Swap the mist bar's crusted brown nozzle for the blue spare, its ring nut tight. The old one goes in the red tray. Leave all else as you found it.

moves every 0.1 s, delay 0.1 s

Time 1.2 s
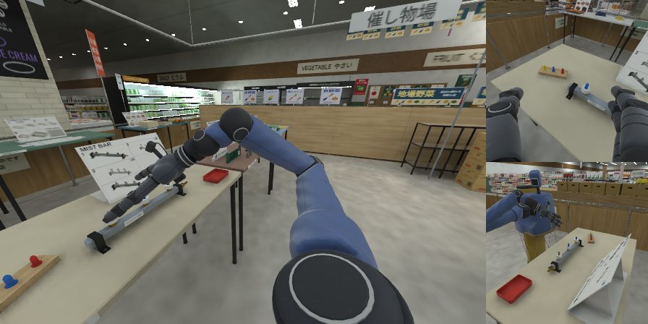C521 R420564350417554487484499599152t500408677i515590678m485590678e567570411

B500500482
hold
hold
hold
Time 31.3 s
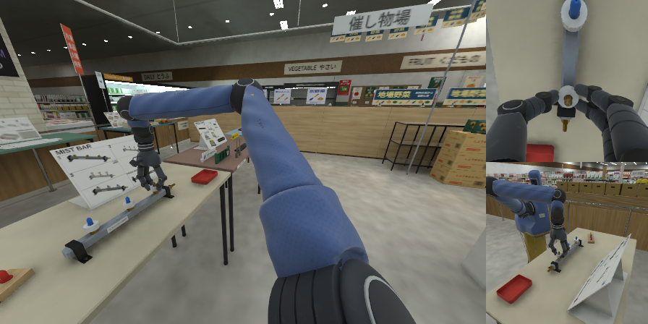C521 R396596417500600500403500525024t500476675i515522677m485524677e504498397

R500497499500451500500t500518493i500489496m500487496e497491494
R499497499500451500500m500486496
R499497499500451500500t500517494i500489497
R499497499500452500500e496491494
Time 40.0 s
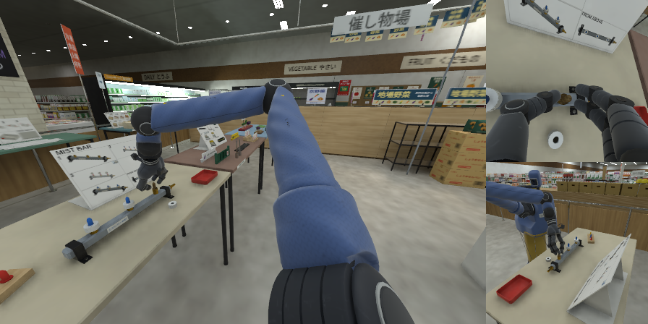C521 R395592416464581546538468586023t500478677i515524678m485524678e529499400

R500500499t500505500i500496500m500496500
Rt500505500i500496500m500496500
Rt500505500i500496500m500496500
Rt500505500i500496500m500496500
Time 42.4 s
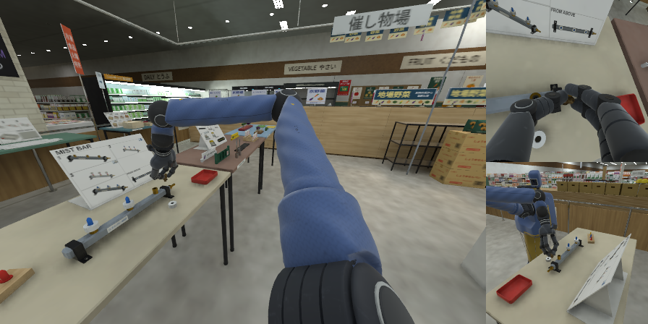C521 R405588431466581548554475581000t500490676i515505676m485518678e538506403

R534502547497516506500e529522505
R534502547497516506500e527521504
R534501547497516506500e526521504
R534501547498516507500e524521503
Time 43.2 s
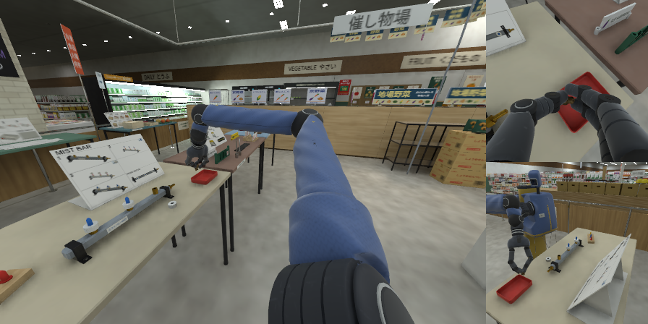C521 R433591472474580553587496550000t500490676i515505676m485518678e560523406

R512504516500507503500
R507505509500504502500
R503504504500503501500
R502503500
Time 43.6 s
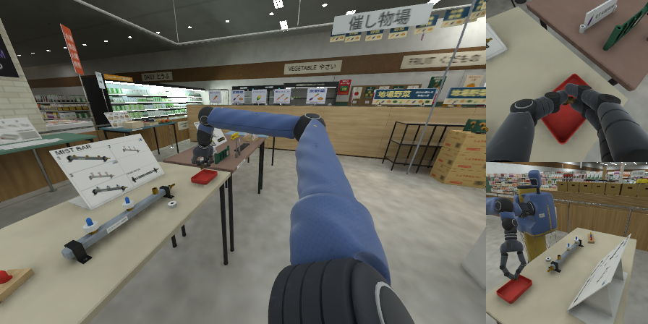C521 R437593479475580555591500542000t500490676i515505676m485518678e564527406

R500501498
R500500498
R500499499
hold
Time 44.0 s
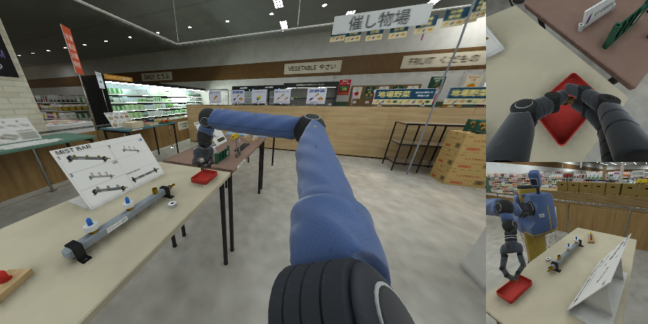C521 R438595480475580555591500541000t500490676i515505676m485518678e564528406

Rt500505498m500490496
hold
R501499499
R502508500
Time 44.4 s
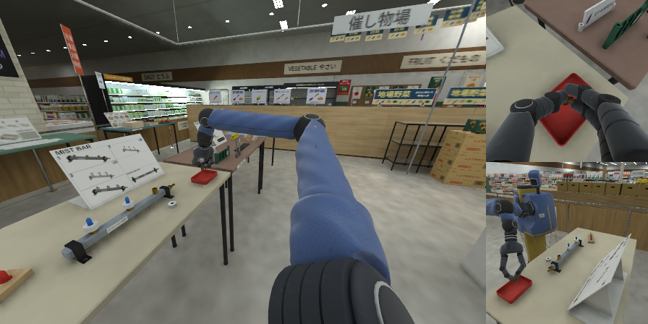C521 R438595480475580555591500541000t500490676i515505676m485517678e564528406

R504519502501501500500e504519504
R504525502
R503525501
R501517499500500501500
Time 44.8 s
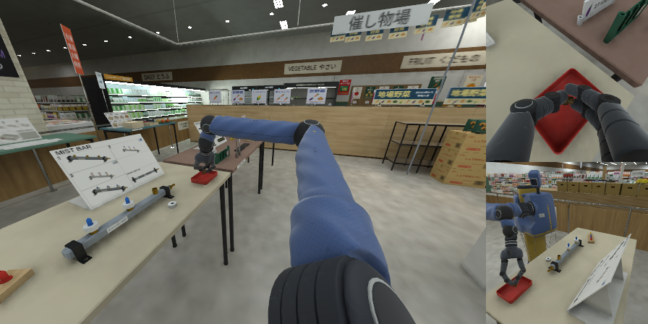C521 R439604481476579556592500540000t500490676i515505676m485517678e564533407

R501511498
hold
R500500499
hold
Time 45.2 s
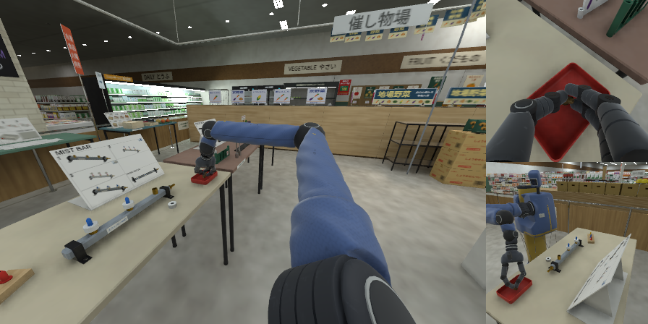C521 R439608481475579556592500540000t500490676i515505676m485517678e565536408

hold
Rt500504499m500493498
Rt500501500i500499500m500498500
Rt500499500i500501500m500501500
Rt500498500i500503500m500502500
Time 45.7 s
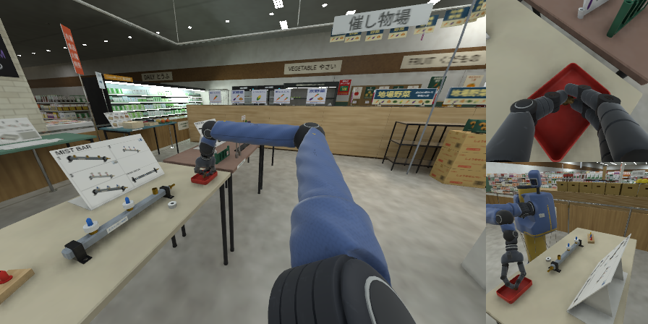C521 R439608481475579556592500540000t500489677i515505676m485518678e565536408

Rt500497499i500504500m500503499
Rt500496499i500505500m500504499
Rt500486500i500516501m500511500
Rt500479501i500521502m500519501
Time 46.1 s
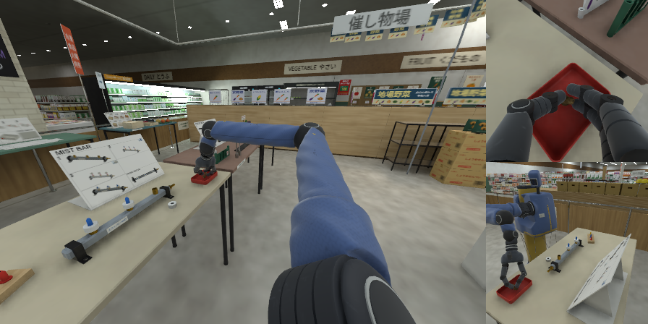C521 R439608481475579556592500540007t500486676i515509676m485521678e565536408

Rt500481501i500522502m500515501
Rm500507500
hold
Ri500503500
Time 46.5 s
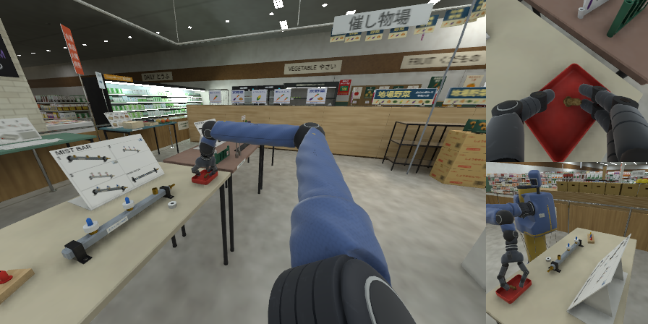C521 R439608481475579556592500540046t500465677i515532678m485536678e565536408

hold
R500497498i500501500
R500496498
R500495498m500499500
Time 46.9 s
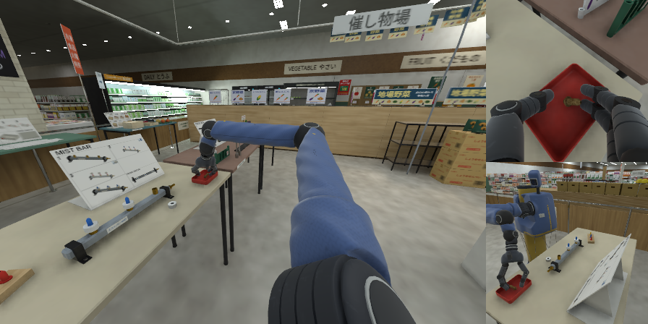C521 R439608481475579556592500540047t500465677i515534678m485536678e565536408

R501493499
R500484498
R496475496m500499500
R479476485500499499500
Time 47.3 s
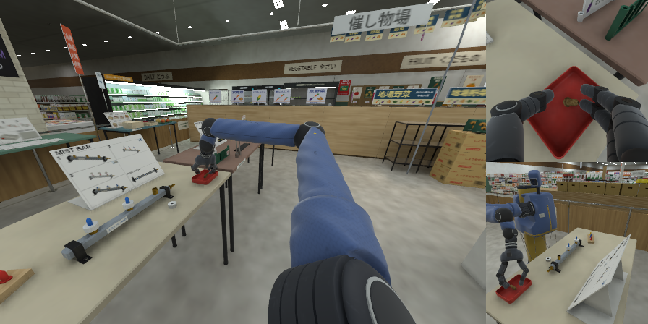C521 R439604481475579556592501540047t500465677i515534678m485535678e565535408

R462484472501498497500e464474502
R450492464501497497500
R447493462501497497500
R447496462501497497500e447478500
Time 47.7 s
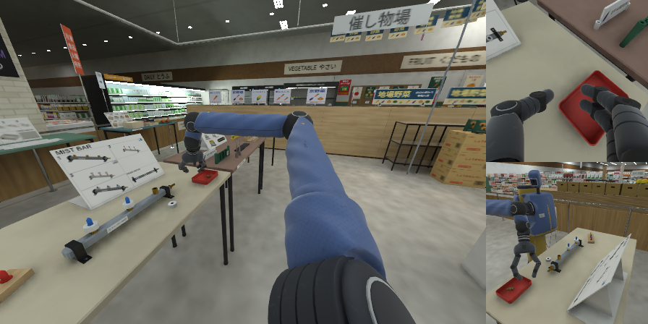C521 R422598469476579556590497543047t500465677i515534678m485534678e553525408

R447496462501497497500e446479498
R448495462501497498500e446481496
R447495462500497498500e445483494
R447496461500496497500e443485491
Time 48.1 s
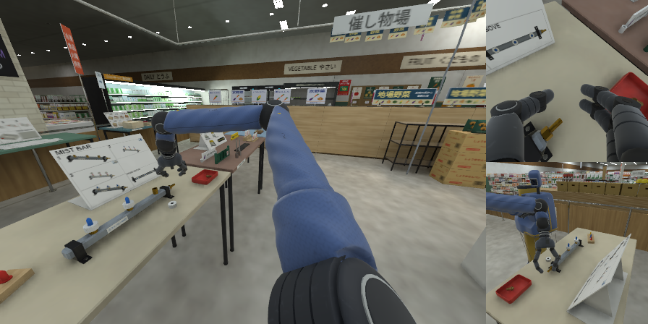C521 R399597454477579556588493546047t500465677i515534678m485534678e529515407

R447496461501496497500e443487489
R449495460501497498500e445489487
R451495458501497498500e446490485
R454495454501496498500e448490483
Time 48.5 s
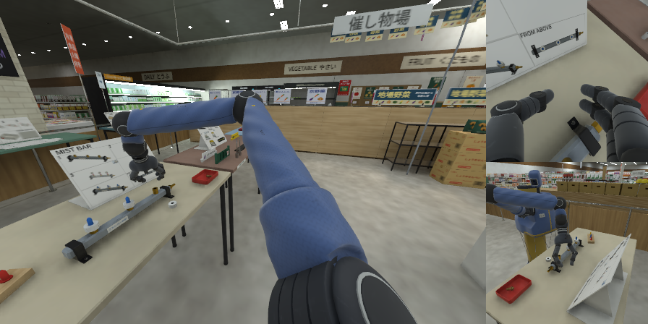C521 R377596437477580556586489551047t500465677i515534678m485534678e505507402

R457495449501496497500e450487479
R463495444501496497500e452477471
R469495441501497497500e457477470
R476495438500497497500e462478470
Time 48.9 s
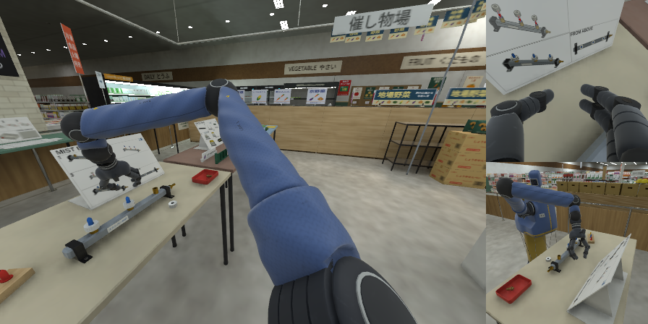C521 R360595415478580556582484555047t500465677i515534678m485534678e483500392

R482496438500497497500e466475466
R487495436501496498500e469476466
R492496434501496497500e472472462
R495496435500497497500e474474462
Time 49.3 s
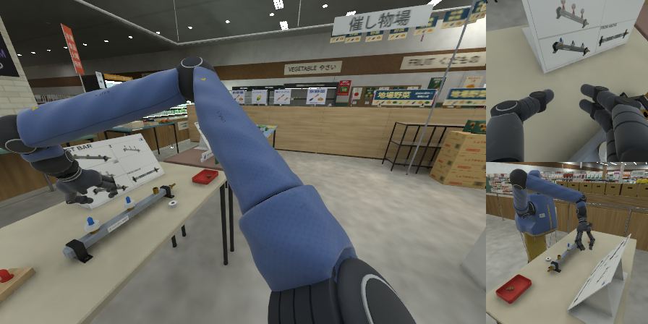C521 R353594388478580556578481559047t500465677i515534678m485534678e468488377

R495496435500497497500e474483466
R496497436500497497500e475490470
R496497437500497497500e475480458
R496496435500497497500e475478452
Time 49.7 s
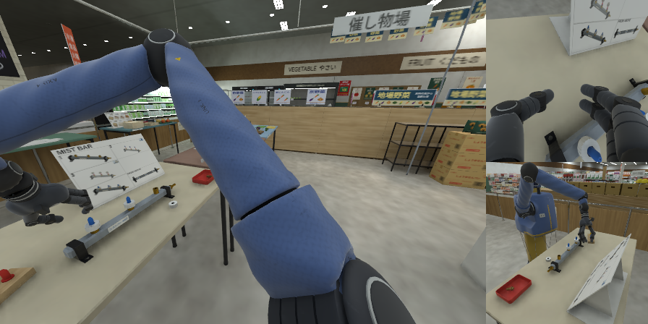C521 R351593361478580556575477562047t500465677i515534678m485534678e457479361

R496495433500497497500e475486457
R496496434500497497500e475494462
R495497436500497497500e476494461
R495497436500497497500e480485447
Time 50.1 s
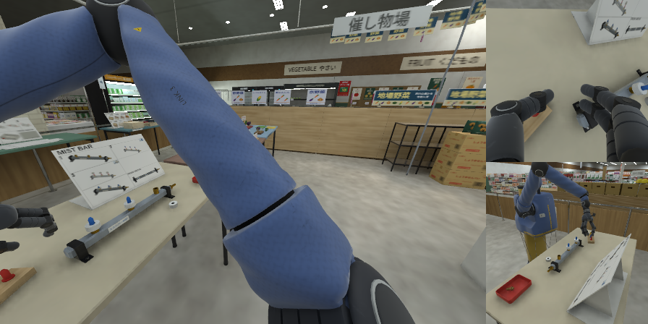C521 R349592334479580556571473565047t500465677i515534678m485534678e447471342

R496496436500497497500e483484443
R497496441500497497500e488484442
R497498450500497498500e490488450
R497500464500498498500e491496468
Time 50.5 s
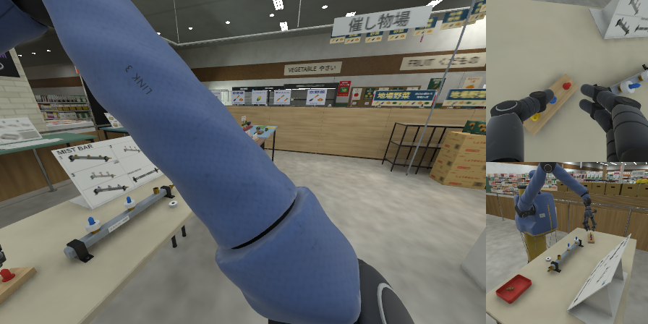C521 R348591309480581556567470568047t500465677i515534678m485534678e440464317

R498504477
R498506489500499499500
R499505495
R500503498500499500500
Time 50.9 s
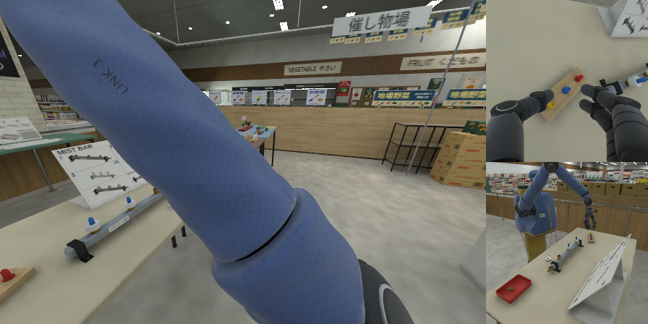C521 R347593300480581556565468569047t500465677i515534678m485534678e437463307

hold
hold
hold
hold
R500500499
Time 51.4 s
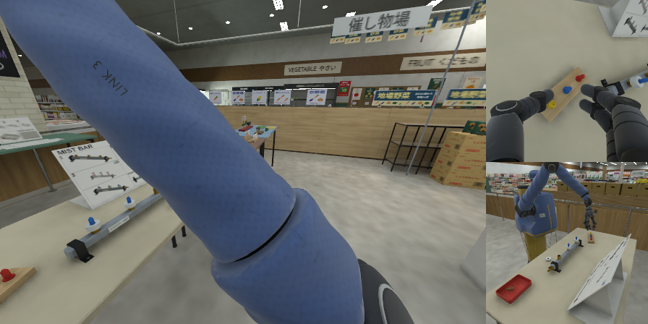C521 R346594300480581555565469569047t500465677i515534678m485534678e436464307

hold
hold
R501499499
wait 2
R500503503t500505500i500495500m500495500
R499508507500500499500
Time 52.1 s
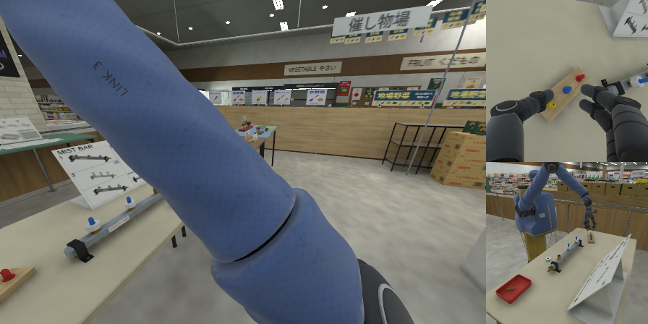C521 R347594300480581555565469569047t500465677i515534678m485534678e436464307

R499512510t500505500i500495500m500495500
R498514512t500505500i500495500m500495500
R498513511t500505500i500495500m500495500
R499512509t500505500i500495500m500495500
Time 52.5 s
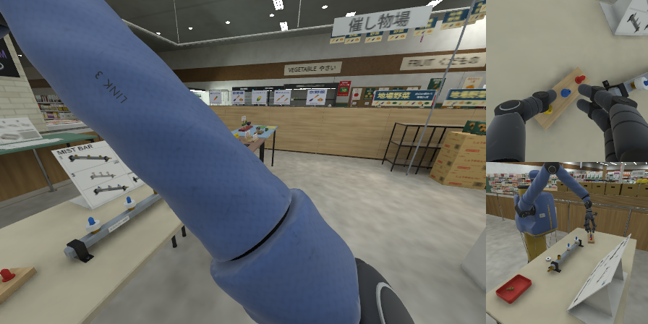C521 R346599304481581555564468569036t500470677i515528678m485529678e434467310

R499510507t500505500i500495500m500495500
R499509506t500505500i500495500m500495500
R498508504499500500500t500505500i500495500m500495500
R498506503t500505500i500495500m500495500
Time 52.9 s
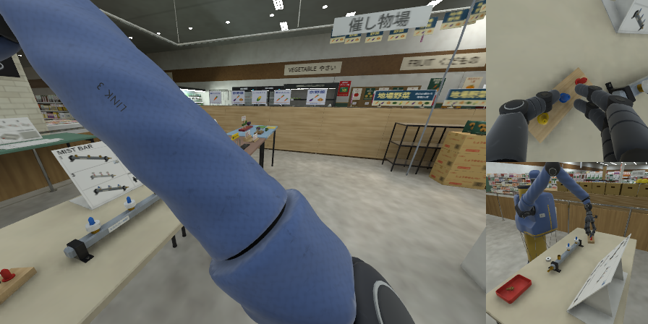C521 R345604308481581555564468569023t500477677i515522678m485523678e432470313

R499503501t500505500i500495500m500495500
Rt500505500i500495500m500495500
Rt500505500i500495500m500494500
R501499499t500505500i500495500m500494500
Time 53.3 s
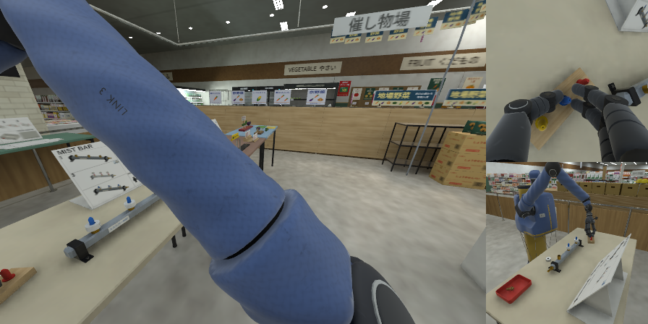C521 R345606309481582554564469570012t500483677i515517678m485517678e431471315

Rt500505500i500495500m500494500
R500498499t500500499i500495500m500499500
R500497499t500499500i500495500m500500499
R500495499t500503498i500499499m500496498
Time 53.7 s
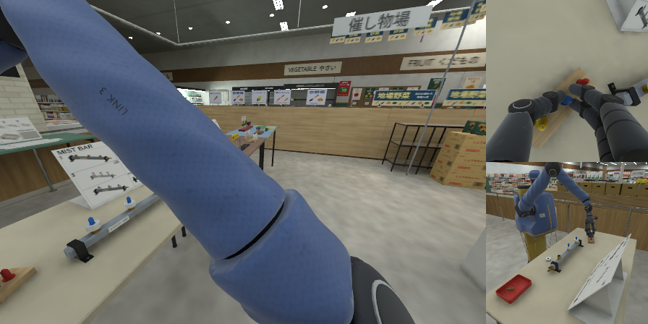C521 R345606309481582554564469570004t500486677i515511678m485514679e431471315

R501491499t500507498i500498499m500493498
R501489498t500510497i500497498m500492498e504495496
R500488498t500509497i500496498m500491497
R500488498m500490496
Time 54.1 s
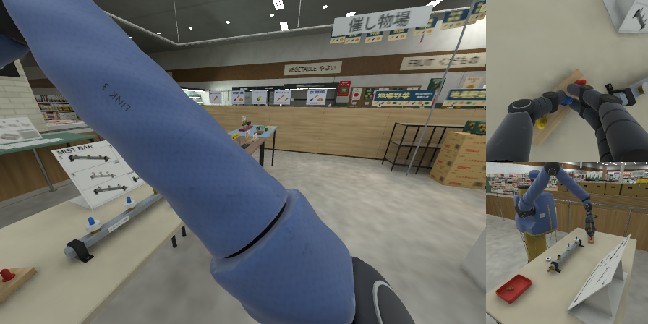C521 R345603309481582554564469570001t500487676i515508677m485514679e433469314

R500491499m500489496
hold
hold
hold
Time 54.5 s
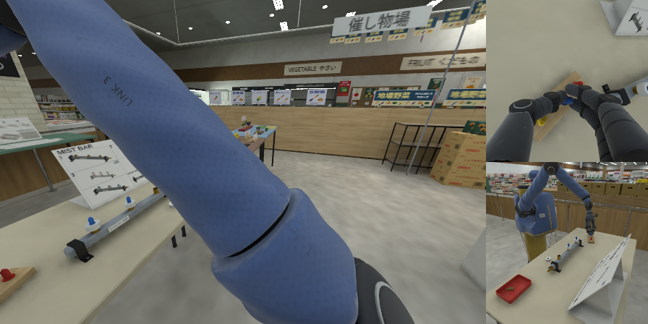C521 R345600309481582554564469570000t500488676i515505676m485515679e435467314

R501488503501498500500
R503477509501496499500
R506473524500494499500
R507476541500492499500
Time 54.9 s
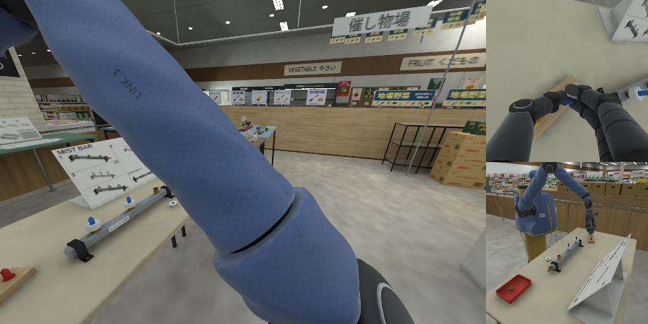C521 R345594312479581554561468572000t500488676i515505676m485515679e438465315

R509485555500492498500e531492540
R510493560501492498500
R510495561501492499500
R512495559501492499500
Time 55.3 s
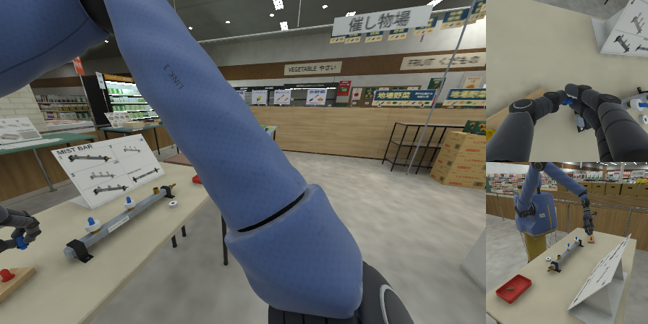C521 R348589336475582552551466579000t500488676i515505676m485515679e451461331

R515495560501492499500e535502541
R518495559502492499500
R521495557502492499500
R524496556502492499500e543506540
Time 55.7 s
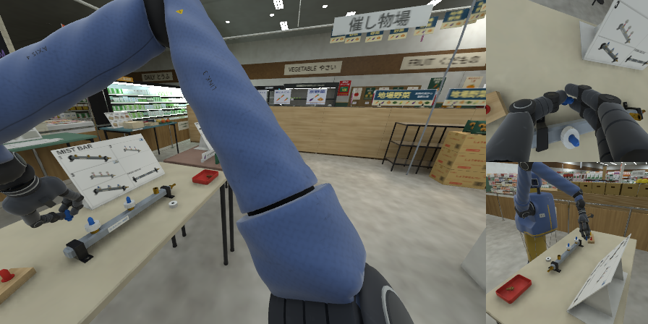C521 R355588362470582550541464584000t500488676i515505676m485515679e466461348

R528496555502492499500e546506538
R530495553502492500500e550508537
R534495551501492499500e553510536
R537495550502492499500e555511534
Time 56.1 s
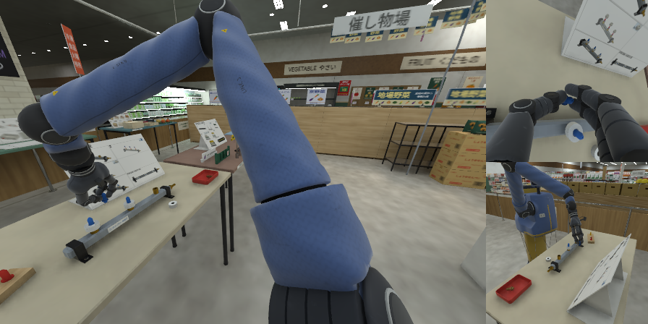C521 R367587386465581547530462587000t500488676i515505676m485515679e486463364

R537495548502493499500e555513531
R536496546502493500500e556521533
R533498540502494499500e554534540
R527499532502495499500e546541540
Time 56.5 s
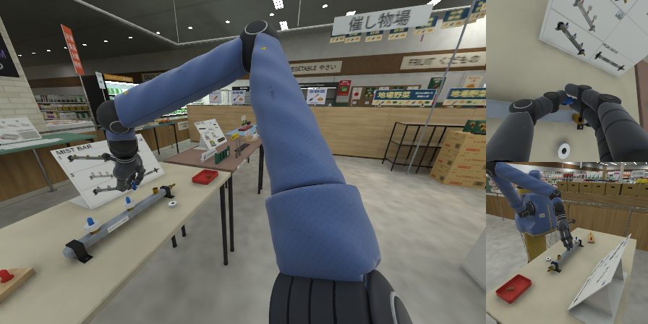C521 R382586406461580545519459589000t500488676i515505676m485515679e511469378

R518503522502496500500e531536530
R510505512t500506498m500488495e518526520
R504504504501499500500e507519514
R502503500501499499500e504516512
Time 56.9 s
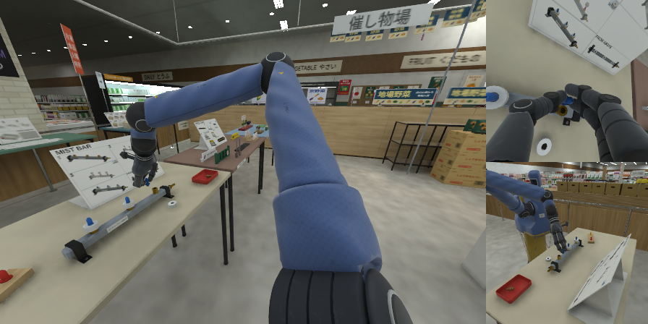C521 R388587415459580544515458590000t500488676i515505676m485514679e525482390

R501502499e502515510
Re502514509
R500499499
hold
